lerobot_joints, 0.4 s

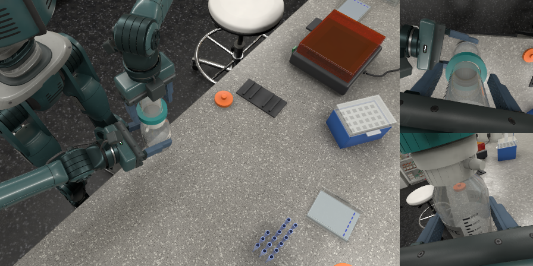R joints 52 46 -87 108 -102 -1 -20, 448 0 997, 40 88 -24, 91 -42 -1, 68. L joints 100 13 -93 90 -81 89 -125, 446 -6 1115, 1 0 -100, 35 94 1, 78. Torso joints 498. Base. Camera 746 -326 1743, -24 44 -87, 86 51 2
{"right_j1.pos": 52.3, "right_j2.pos": 46.3, "right_j3.pos": -87.4, "right_j4.pos": 108.4, "right_j5.pos": -102.0, "right_j6.pos": -0.9, "right_j7.pos": -20.5, "right_grip.pos": 62, "left_j1.pos": 99.7, "left_j2.pos": 13.1, "left_j3.pos": -93.0, "left_j4.pos": 89.6, "left_j5.pos": -81.4, "left_j6.pos": 89.3, "left_j7.pos": -124.5, "left_grip.pos": 71, "t1.pos": 497.6, "forward.pos": 0.0, "left.pos": 0.0, "turn_left.pos": 0.0}

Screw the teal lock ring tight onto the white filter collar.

{"right_j1.pos": 52.1, "right_j2.pos": 46.4, "right_j3.pos": -87.1, "right_j4.pos": 108.5, "right_j5.pos": -102.0, "right_j6.pos": -0.7, "right_j7.pos": -20.5, "right_grip.pos": 53, "left_j1.pos": 101.2, "left_j2.pos": 12.8, "left_j3.pos": -94.8, "left_j4.pos": 89.3, "left_j5.pos": -79.7, "left_j6.pos": 87.9, "left_j7.pos": -97.0, "left_grip.pos": 71, "t1.pos": 497.3, "forward.pos": 0.0, "left.pos": 0.0, "turn_left.pos": 0.0}
